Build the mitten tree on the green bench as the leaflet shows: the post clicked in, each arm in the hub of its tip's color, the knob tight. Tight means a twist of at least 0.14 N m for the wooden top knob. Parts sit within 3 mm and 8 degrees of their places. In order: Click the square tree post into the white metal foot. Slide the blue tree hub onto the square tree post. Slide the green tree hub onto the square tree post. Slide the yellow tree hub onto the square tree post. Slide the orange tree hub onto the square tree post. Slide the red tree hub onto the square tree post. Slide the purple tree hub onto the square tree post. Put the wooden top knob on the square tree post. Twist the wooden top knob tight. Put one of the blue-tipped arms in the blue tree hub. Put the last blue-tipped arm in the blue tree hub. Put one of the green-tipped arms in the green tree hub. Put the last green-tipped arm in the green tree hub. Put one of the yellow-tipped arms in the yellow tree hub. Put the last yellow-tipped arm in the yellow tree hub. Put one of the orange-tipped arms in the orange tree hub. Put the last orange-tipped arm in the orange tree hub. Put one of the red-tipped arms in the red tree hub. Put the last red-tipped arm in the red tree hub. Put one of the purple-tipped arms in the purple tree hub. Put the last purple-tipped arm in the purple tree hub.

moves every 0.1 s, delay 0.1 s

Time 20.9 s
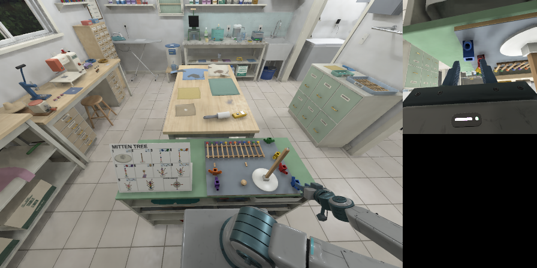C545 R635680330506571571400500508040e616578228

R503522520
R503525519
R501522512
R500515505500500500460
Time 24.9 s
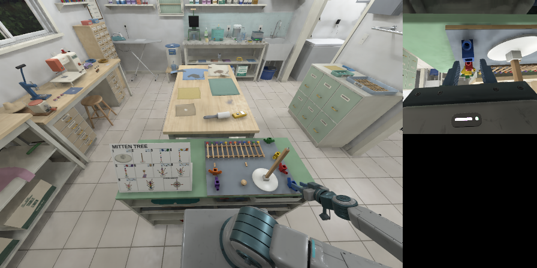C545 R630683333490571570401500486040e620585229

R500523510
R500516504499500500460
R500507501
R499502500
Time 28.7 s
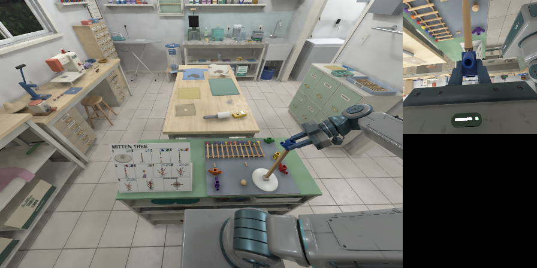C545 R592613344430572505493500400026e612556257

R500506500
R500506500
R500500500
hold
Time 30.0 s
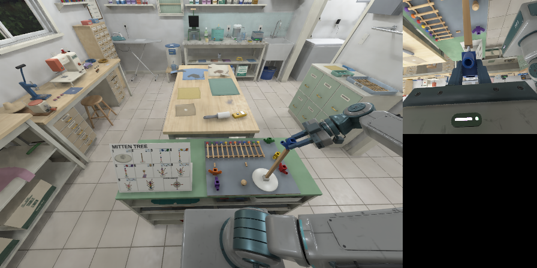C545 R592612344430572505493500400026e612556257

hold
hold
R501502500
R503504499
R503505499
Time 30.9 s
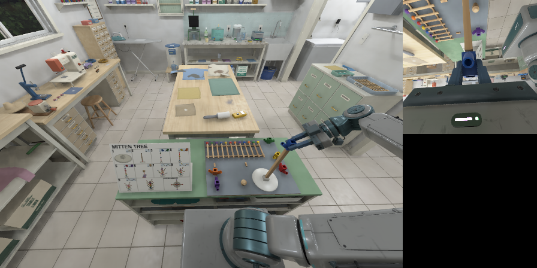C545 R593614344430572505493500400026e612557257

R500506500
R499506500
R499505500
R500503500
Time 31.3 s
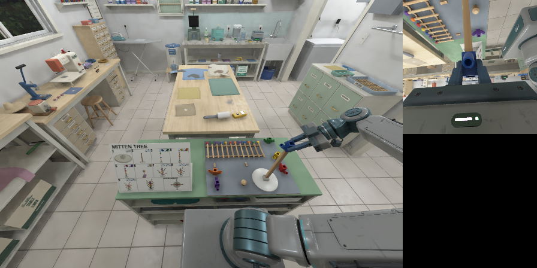C545 R593617344430572505493500400026e613558257

hold
hold
R500508500
R500518500
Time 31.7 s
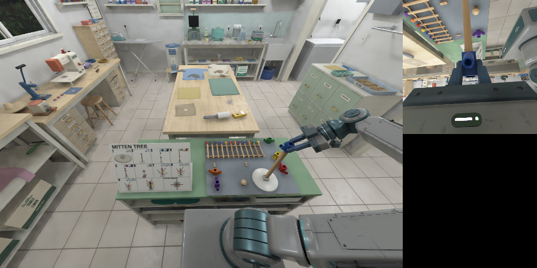C545 R593617344430572505493500400026e613558257

R500531500
R500541500
R500548500
R500550500500500499500
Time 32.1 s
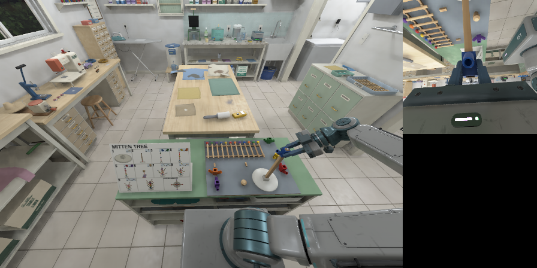C545 R593632344430571505493500400026e618566259

R500550499
R500550499
R500551500
R500551500
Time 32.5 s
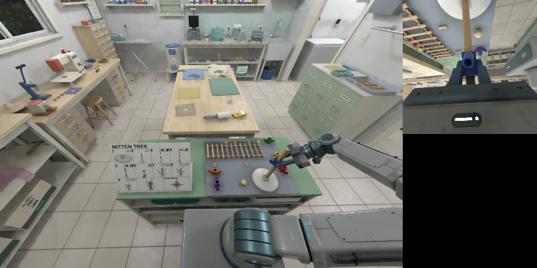C545 R593651344430572505493500400026e623573261

R500550499e512531509
R499548499e511532509
R500543499
R500535499499500499500
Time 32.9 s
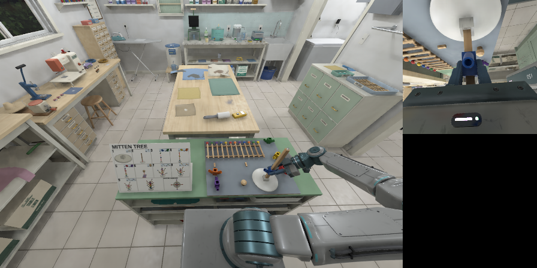C545 R593675344430571505493501400026e628589266

R499523499
R499512499
R499504499
hold
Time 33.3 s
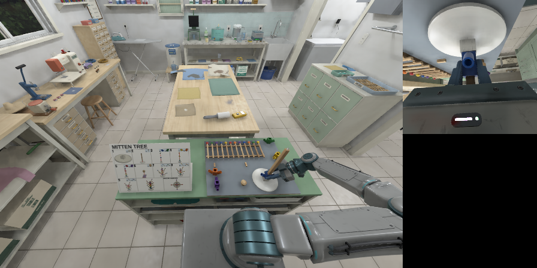C545 R593683345431572505493500400026e629593268

hold
R500500500500500500500
hold
hold
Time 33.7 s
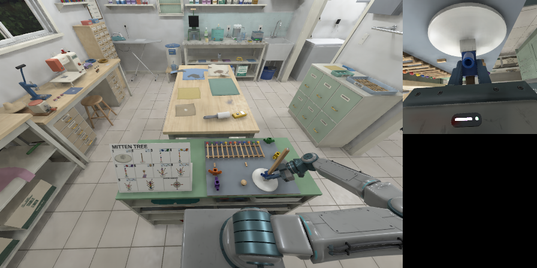C545 R593683344430571505493501400026e630593267

hold
R500500500500500500500
hold
hold
hold
R500500500500500500514
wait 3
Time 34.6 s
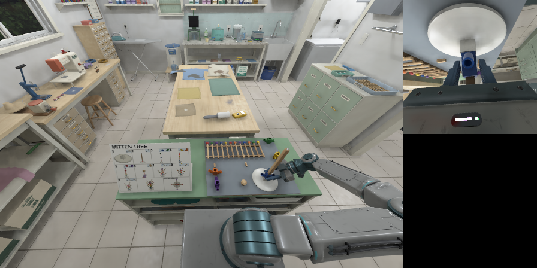C545 R593683344430571505493501400040e630594267

R501498500
R506494499499500499500
R511490498
R515488498
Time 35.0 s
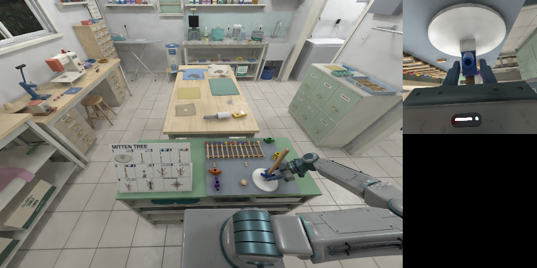C545 R594682344430572505493500400040e629593267

R519488499500501499497
R526485501499505497500
R531482506498513494500
R530477521497525490500
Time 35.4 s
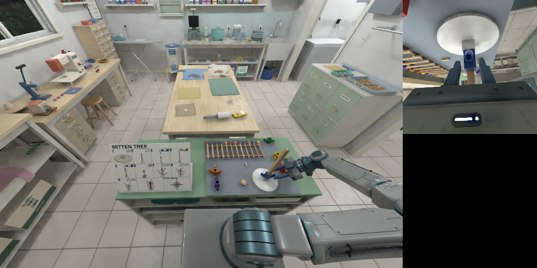C545 R604676344433574508487499401037e628586264

R525476539498535487500
R518484557501539489500
R513495568504540493500
R513502573505541497500
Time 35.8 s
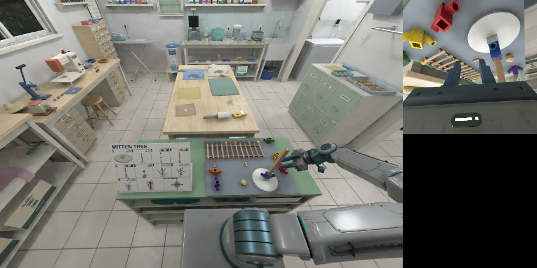C545 R613668359453583531447502415037e624575267

R514504573506543500500
R515505572507544502500
R518506568509544504500
R517508560510539505500
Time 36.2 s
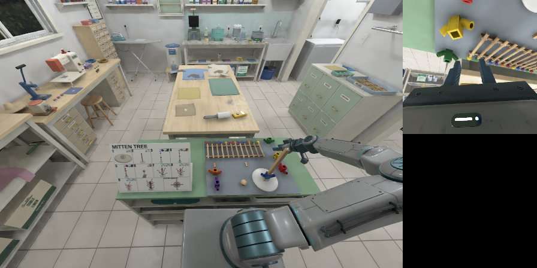C545 R619669389481579558408506461037e618570286

R515509548509531505500
R509510531506519503500
R505509516503509501500
R502506506
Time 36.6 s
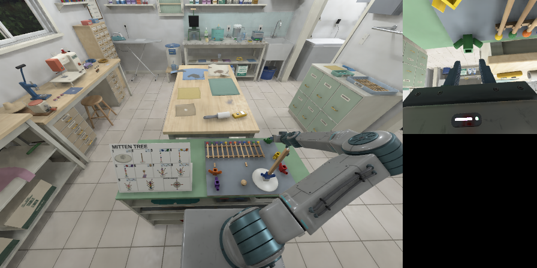C545 R625673410505571570400501507037e612572305

hold
R499501500500500500500
hold
R500502501
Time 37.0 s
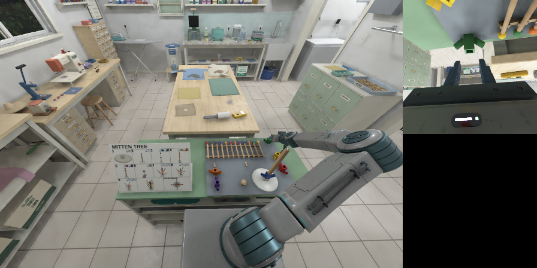C545 R625674411506571570400500508037e612573306

R500508508
R500515515
R500523519
R501525517
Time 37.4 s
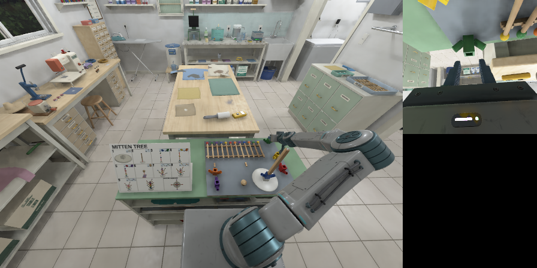C545 R626680416506571570400500508037e612579311

R500521510
R501514504500500500463
R500507501
hold
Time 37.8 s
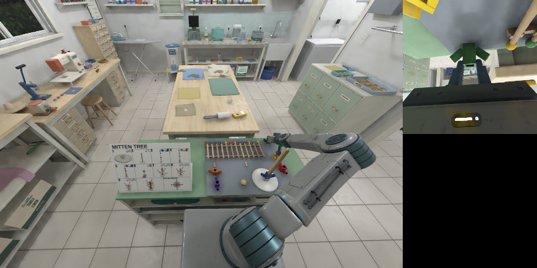C545 R626686420506571570400500508025e613585315

hold
R499502500
R499495500
R499486499
R498474497498499498500
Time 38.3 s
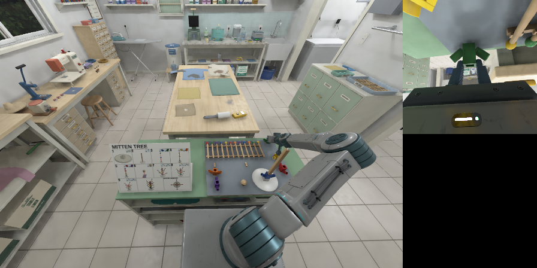C545 R626684419506571570400500508025e612582314

R496467491495497494500
R489460480488491487500
R485455468481486482500
R482451460476482480500
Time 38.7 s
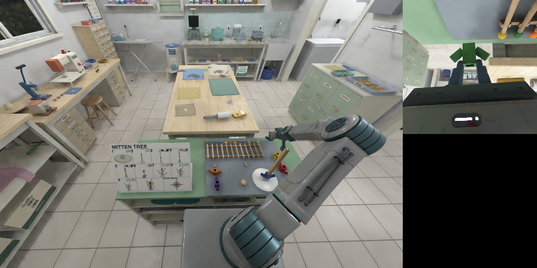C545 R622671413509578562401514498025e603568315

R480451456474479481500
R480452455474476485500
R480452455476474490500
R480451456479473497500
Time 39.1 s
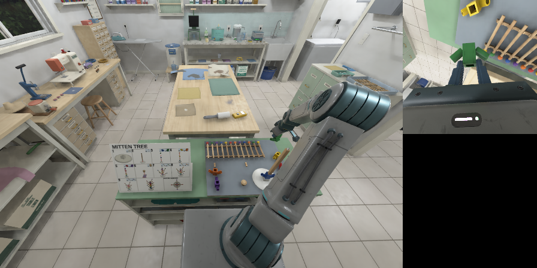C545 R614650395515592536414530459025e579543313

R480450458482473503500
R481448460487473509500
R481446461491473514500
R481446461496472520500
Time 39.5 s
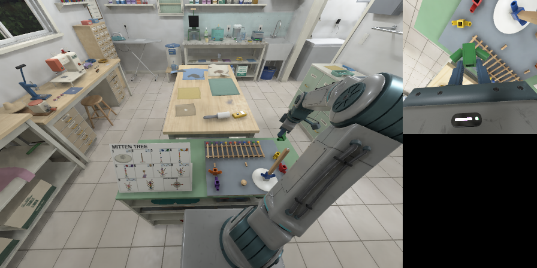C545 R606629378499598518436514424025e574533297

R481447459500472525500
R482452454503472530500
R484460449506473533500
R488476450508476532500
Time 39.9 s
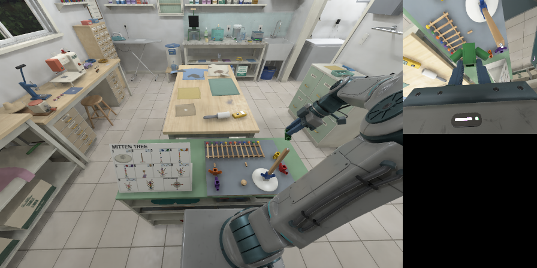C545 R599608360459591511469497405025e576529284

R492492455508482527500
R496504470505489518500
R498509485502494509500
R499507495
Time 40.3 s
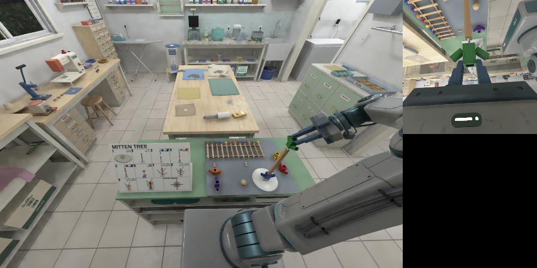C545 R596605344431572506491500400025e583532277

hold
hold
hold
hold
R500502502501500500500
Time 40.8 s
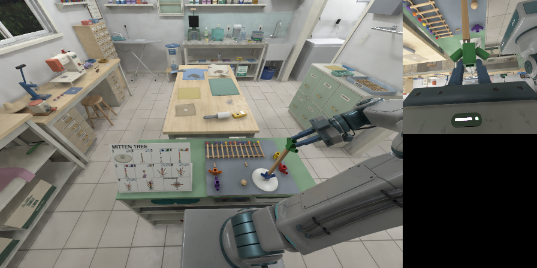C545 R595607343430571505493500400025e585533276

R500504503502500501500
R501505503
R501506501501501500500
R500506500
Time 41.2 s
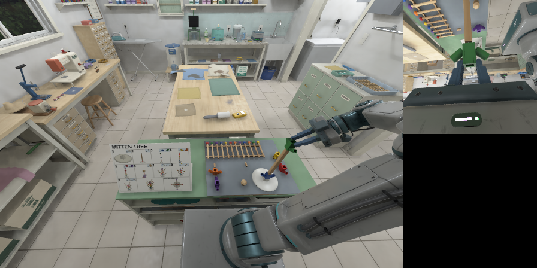C545 R596608344429570506493502400025e586534276

R499506499
R500506500
R501506500
R500505500
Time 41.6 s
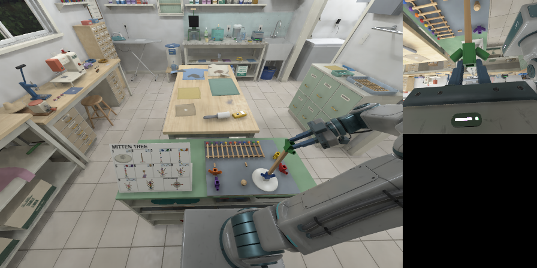C545 R596611344429570507492502400025e587534276

hold
hold
R500501500
R500508500
R500518500
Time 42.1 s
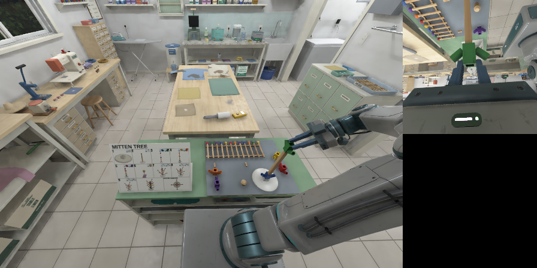C545 R596612344430571507492502400025e588534277

R500530500
R500540500
R500547500
R501549500
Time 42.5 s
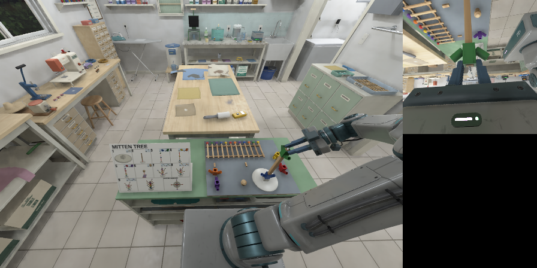C545 R596624344429570507492502400025e593538278

R501549500
R500549500
R500549499
R500548500
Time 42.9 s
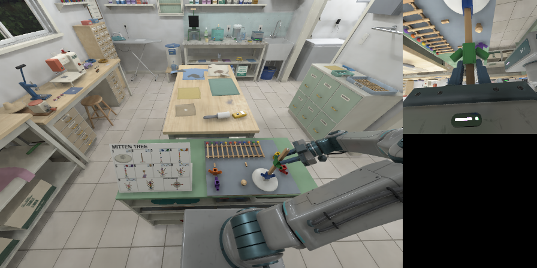C545 R596647344429570507492502400025e605550282

R500543500
R501535500
R501523499
R500513499
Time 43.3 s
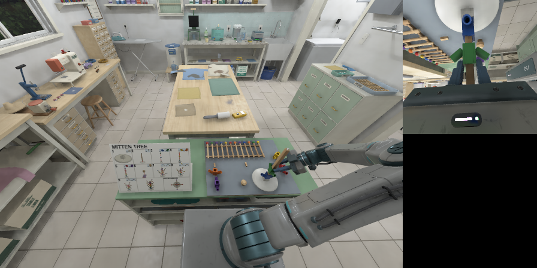C545 R595663344429570507492502400025e611558285

R500505500
hold
hold
R500500500
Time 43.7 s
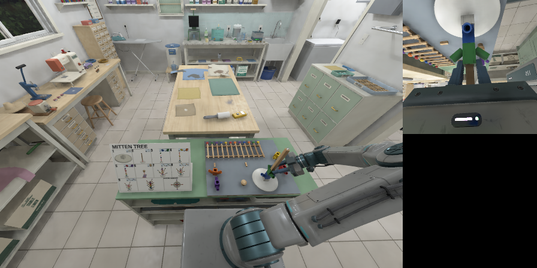C545 R596666344429570507492502400025e612560286

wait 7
R500500500500500500515
hold
hold
hold
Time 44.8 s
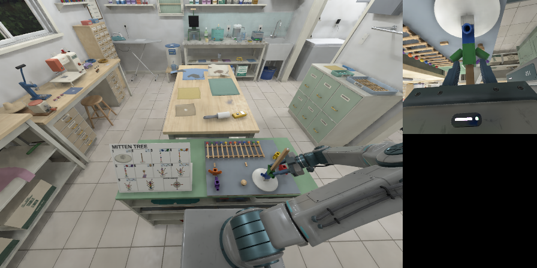C545 R596666344429570507492502400040e612560286

R501498500
R506494499
R511491499
R515489499
R518490500500500500497
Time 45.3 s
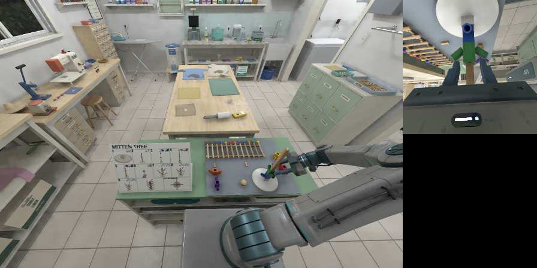C545 R599663344429570507492502400040e612559285

R524495505499504499500
R530503514499511498500
R535510532500522498500
R538515547500531498500
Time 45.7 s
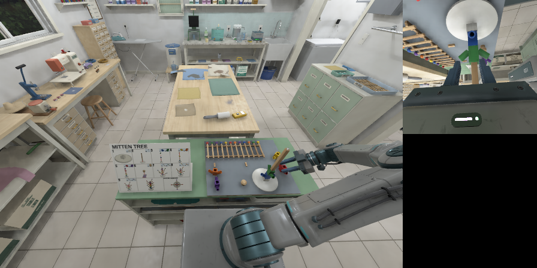C545 R608662346431572512485502401037e613561285

R541516553500535499500
R541515553500535501500
R536515546501531502500
R527516537501524502500
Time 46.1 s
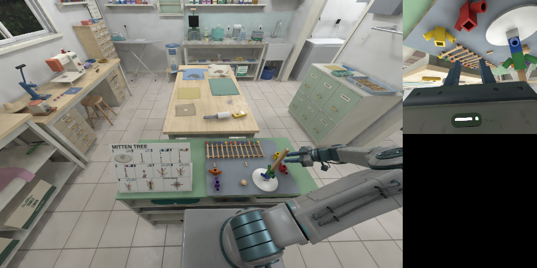C545 R625668367444572541442501419037e618569288

R514514524500514501500
R504511513500506500500
hold
R499502502
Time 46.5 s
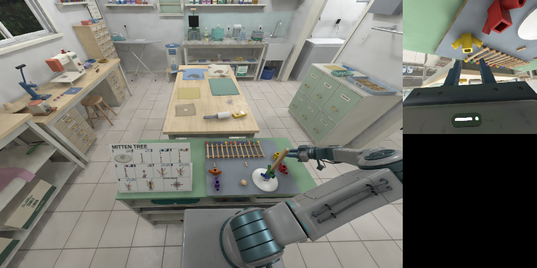C545 R632674378453571553425499434037e620576292

hold
hold
R497504504
R494509508
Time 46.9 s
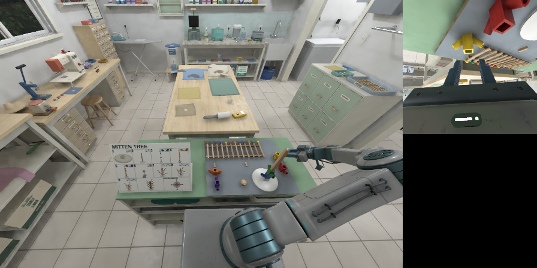C545 R632674379454571553424500434037e620576292

R491515512500501500500
R490518513
R491521511
R494521508
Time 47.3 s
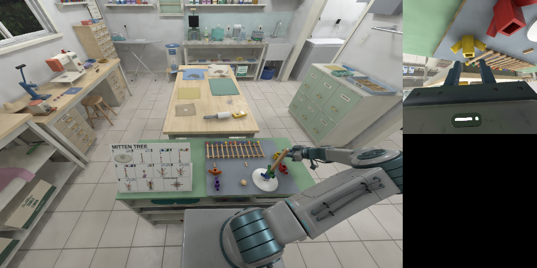C545 R628681384454571554424500435037e621582297

R498516504
R499509501500500500463
R499504500
hold
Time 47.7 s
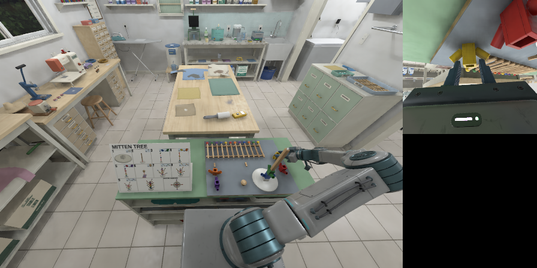C545 R627687385454571554424500435025e622586298

hold
R500500500
R500493500
R499484500
R499473499497503500500
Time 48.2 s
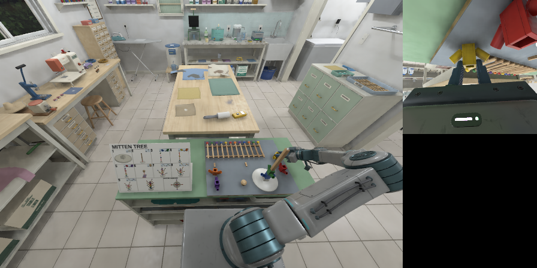C545 R627686385454571554424500435025e621585298

R501465498493507502500
R501457494485517505500
R501452490477528507500
R501453486473535507500
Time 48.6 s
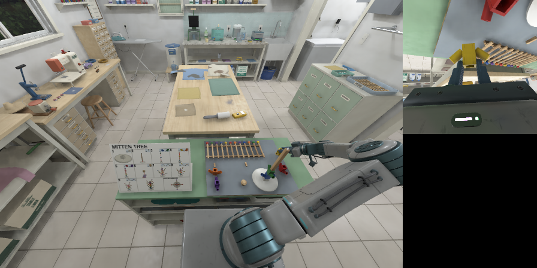C545 R627670383460577550414487451025e610564300

R501457485473538507500
R502460483475539507500
R501460481476540506500
R499459479477542504500
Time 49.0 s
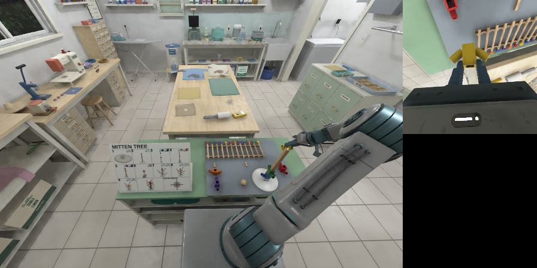C545 R628652376475590536406469512025e590546305

R497458478478542503500
R496457477480543502500
R494458476481544500500
R492459475483544498500
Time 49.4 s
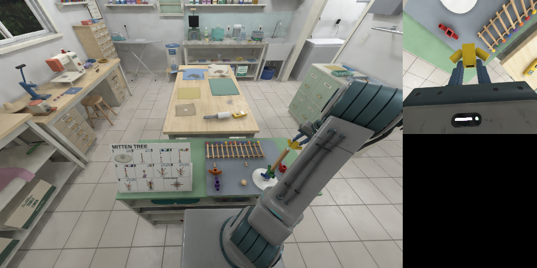C545 R627636368487597521429476566025e576537306

R489460476484544497500
R487462478485544495500
R486465480485544493500
R483469481486544492500
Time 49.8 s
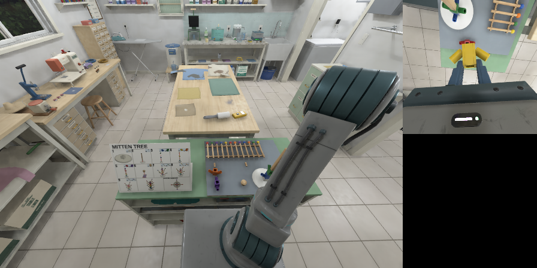C545 R622617358500600500492500600025e557529303

R481473482486544491500
R480477484485544489500
R478481486484544488500
R476486488483543487500
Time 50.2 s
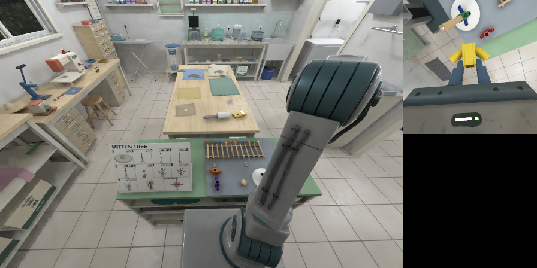C545 R615607351506598480547515587025e551528303

R476491489482542487500
R475496490480540486500
R474499491479539484500
R476502493479534484500
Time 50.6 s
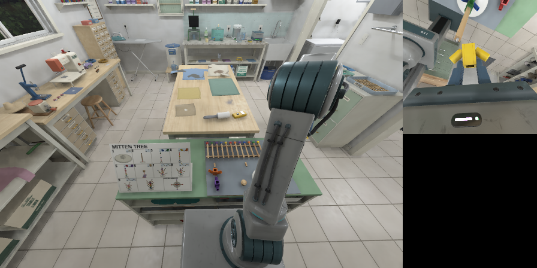C545 R605603346504588452591517539025e545531311

R480505494481527486500
R487508496487518491500
R492509498493510495500
R497506499497504497500
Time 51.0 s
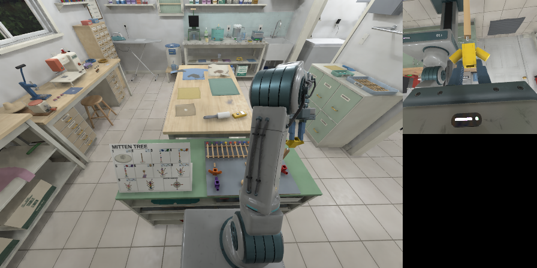C545 R596605343495572431600501495025e541538323

R499502500499501499500
hold
hold
hold
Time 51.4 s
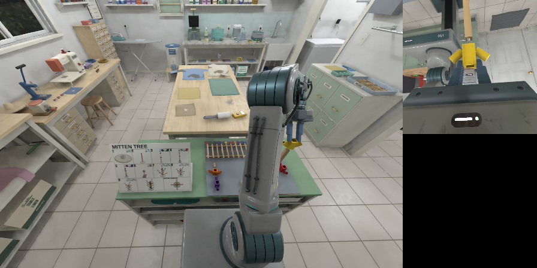C545 R596606343495571429600500493025e541539323

R501502500
R501505501
R501506502
R501506501
R501505500
